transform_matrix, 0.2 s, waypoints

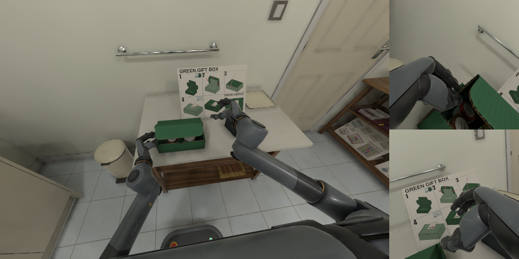R 567 -177 204, 64 54 -55, 74 -63 23, 59, tips 17 9 124, 27 85 125, 6 85 125, -13 40 66. L 537 115 105, 77 -59 -23, -61 -79 -1, 6, tips 18 -35 124, 24 -57 124, 6 -57 125, -13 -41 59. Base. Head -8 48. Camera 128 -11 580, 66 -9 -74, -14 -99 0
right matrix: 0.217 0.740 0.637 0.567 0.554 -0.630 0.544 -0.177 0.804 0.235 -0.546 0.204; gripper: 0.059; thumb: 0.017 0.009 0.124; index: 0.027 0.085 0.125; middle: 0.006 0.085 0.125; ring: -0.013 0.040 0.066
left matrix: 0.179 -0.612 0.771 0.537 -0.148 -0.791 -0.594 0.115 0.973 -0.008 -0.232 0.105; gripper: 0.006; thumb: 0.018 -0.035 0.124; index: 0.024 -0.057 0.124; middle: 0.006 -0.057 0.125; ring: -0.013 -0.041 0.059
base: 0.000 0.000 0.000
head: -0.140 0.836

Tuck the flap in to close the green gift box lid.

right matrix: 0.213 0.781 0.587 0.574 0.674 -0.553 0.490 -0.160 0.707 0.292 -0.644 0.233
left matrix: 0.181 -0.616 0.766 0.537 -0.148 -0.787 -0.598 0.114 0.972 -0.005 -0.234 0.104; gripper: 0.001; thumb: 0.019 -0.042 0.122; index: 0.023 -0.052 0.123; middle: 0.006 -0.054 0.124
